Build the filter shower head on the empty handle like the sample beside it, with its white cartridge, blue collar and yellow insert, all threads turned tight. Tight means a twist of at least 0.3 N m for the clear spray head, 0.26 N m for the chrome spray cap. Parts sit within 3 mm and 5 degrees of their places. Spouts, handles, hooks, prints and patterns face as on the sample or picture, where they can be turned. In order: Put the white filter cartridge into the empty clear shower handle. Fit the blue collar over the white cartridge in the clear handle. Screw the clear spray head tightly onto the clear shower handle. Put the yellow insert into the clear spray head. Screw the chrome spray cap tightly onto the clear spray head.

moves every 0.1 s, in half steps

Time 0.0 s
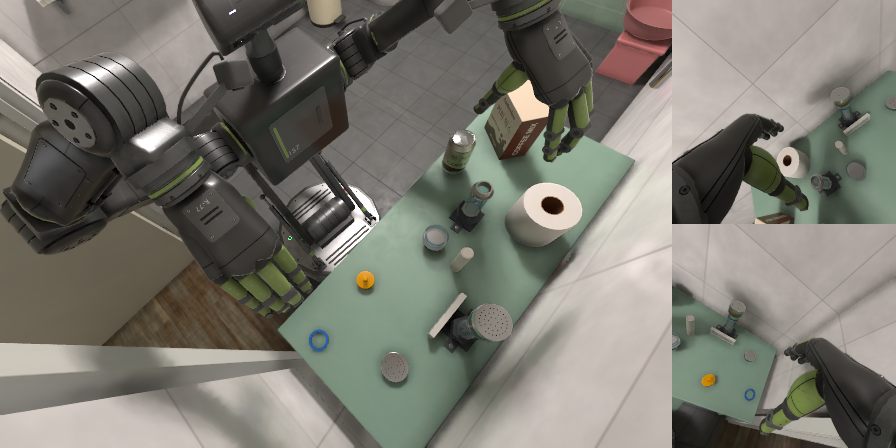C565 R466588281499600500565500424096t515488623i521606624m504606625r487607622l472604602e387581298 L549590324500600501435500576096t515512623i521394624m504394625r487393622l472396602e550581407

R501498503 L501498503
R496496507
R489492512
R478486522 L498498503
R466478533
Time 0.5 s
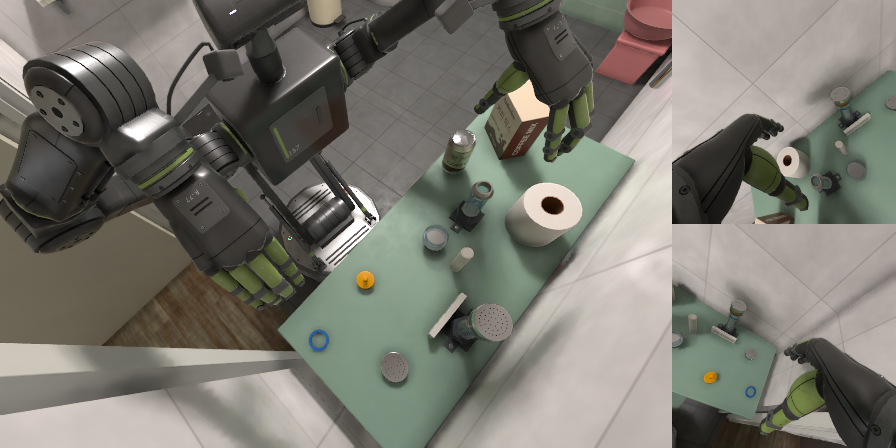C565 R463586284499600500565500424096t515488623i521606624m504606625r487607622l472604602e385581299 L549590324500600501435499576096t515512623i521394624m504394625r487393622l472396602e550581407

R454472544
R444468551
R438464557
R438462557e469492525
R444466551e473490525
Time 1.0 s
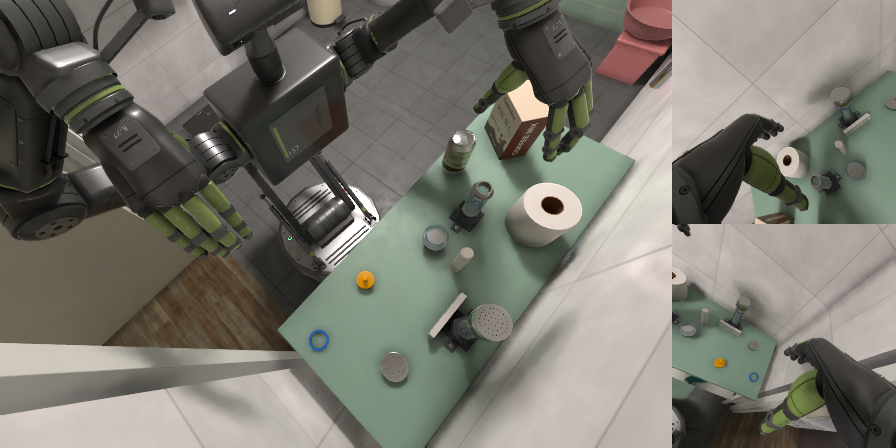C565 R448577297500600500565500424096t515488623i521606624m504606625r487607622l472604602e378580304 L549590325500600501435499576096t515512623i521394624m504394625r487393622l472396602e550581407

R453472545e479492520
R464478536e486494514
R474484524
R484490516
R491492511
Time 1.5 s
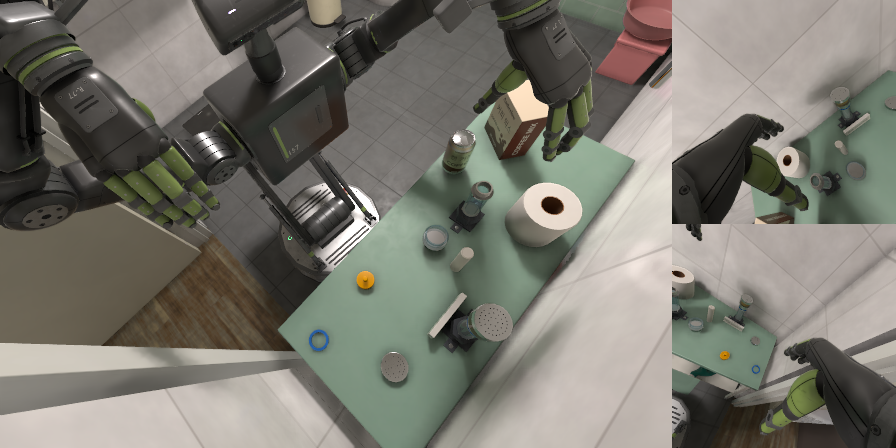C565 R440573304500600500564500424096t515488623i521606624m504606625r487607622l472604602e374579307 L549590325500600501435500576096t515512623i521394624m504394625r487393622l472396602e550581407

R496494507
hold
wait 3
R501498503
R501496506
hold
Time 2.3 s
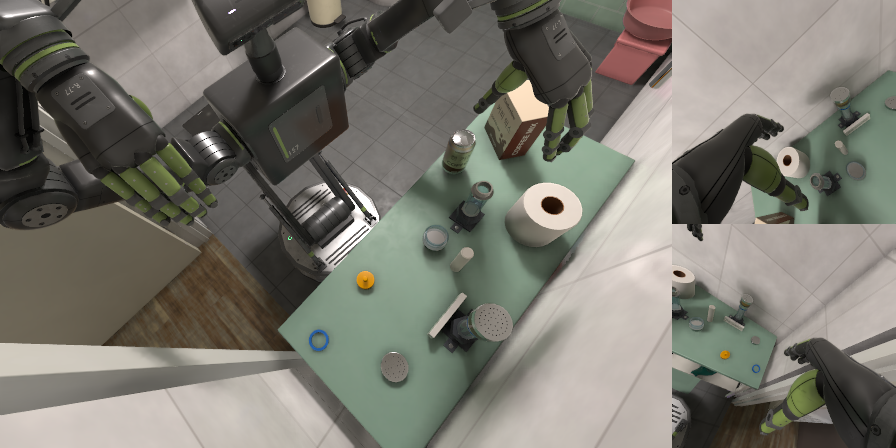C565 R440573305499600500564500424096t515488623i521606624m504606625r487607622l472604602e374579308 L549590325500600501435500576096t515512623i521394624m504394625r487393622l472396602e550581407

R501498503
hold
hold
B500498494
B499493479
B499487461
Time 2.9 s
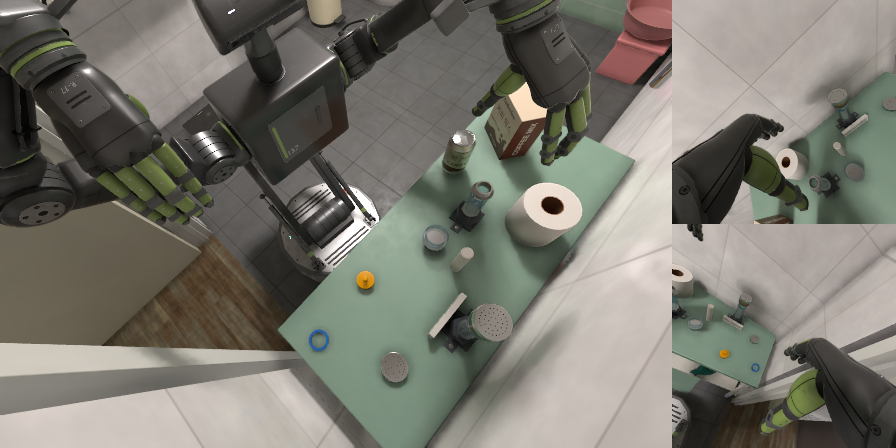C565 R437572305499600500563501422096t515488623i521606624m504606625r487607622l472604602e371579309 L547590322500600500437499578096t515512623i521394624m504394625r487393622l472396602e549581404

B499484451
B499485453
B499489467
B499495486
hold
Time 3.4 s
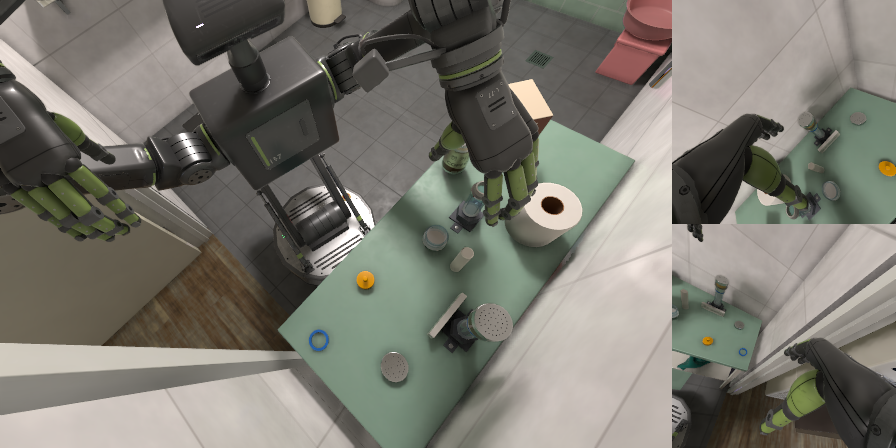C565 R417573302500600500551500414096t515488623i521606624m504606625r487607622l472604602e354579316 L527590304501600501449499586096t515512623i521394624m504394625r487393622l472396602e543581386

hold
hold
hold
hold
hold
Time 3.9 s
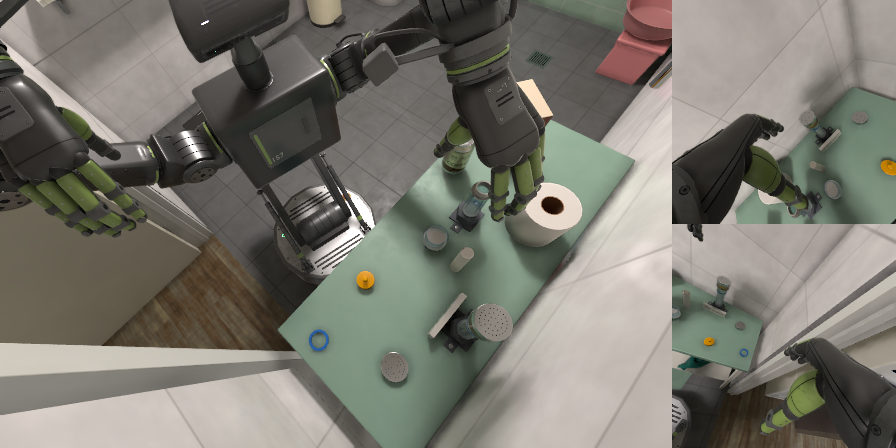C565 R419573302499600500552500414096t515488623i521606624m504606625r487607622l472604602e354579316 L529590305500600501448499585096t515512623i521394624m504394625r487393622l472396602e544581387

hold
hold
hold
Lr500503501
Li501500500m501500500r500525500l501510505
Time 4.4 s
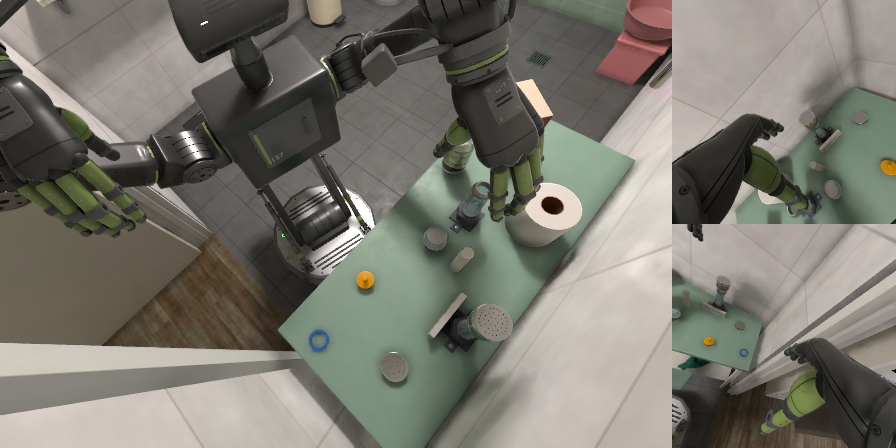C565 R419573303499600500552500414096t515488623i521606624m504606625r487607622l472604602e354579316 L529590305500600501448500585096t515512623i521394624m504394625r487394622l472396602e544581387

Li502500500m502500500r501555484l504540505
Lr502560458l507562484
Li502500500r502539446l506553457
Lr501514461l503526456
Ll500503472
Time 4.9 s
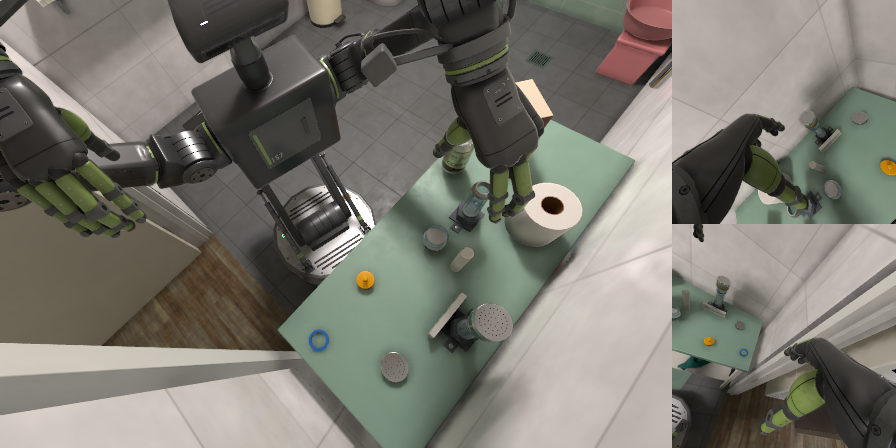C565 R419573303499600500552500414096t515488623i521606624m504606625r487607622l472604602e354579316 L529590305500600501448500585096t515512623i524395624m506394625r489460571l479462570e544581387

Lr501500495l500500492
L502500501t500494501i500509501m500507500l501499496
L504508501t500488501i500515501m500512500
L509518501500502500500t500487501i500514500m500512500
L516536498t500487500i500511500m500512500l500500499
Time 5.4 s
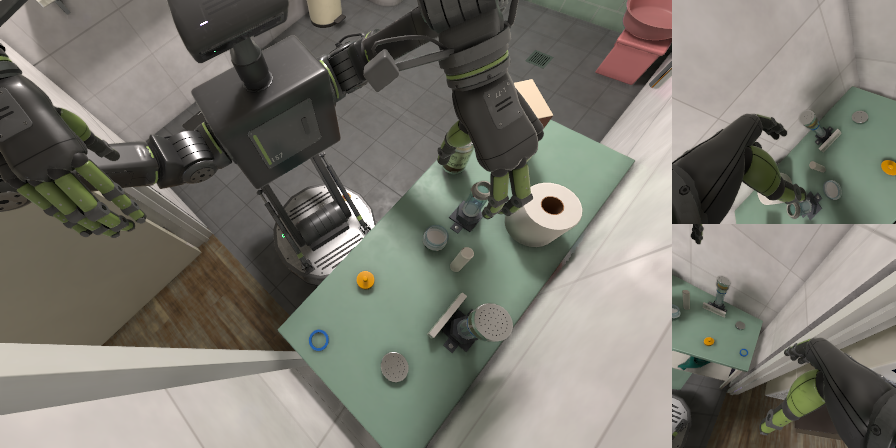C565 R419573303499600500552500414096t515488623i521606624m504606625r487607622l472604602e354579316 L530592305500600501449499586080t515502624i524409625m506404625r490460566l479461560e545582387

L525554495500504500500t500488500i500512500m500512500
L533572493500504500500t500487500i500513500m500512500
L536584493500506500500t500487500i500511500m500512500
L534592492500506500500i500505500m500507500e537546520
L532596492499506502500t500497500i500503500m500505500
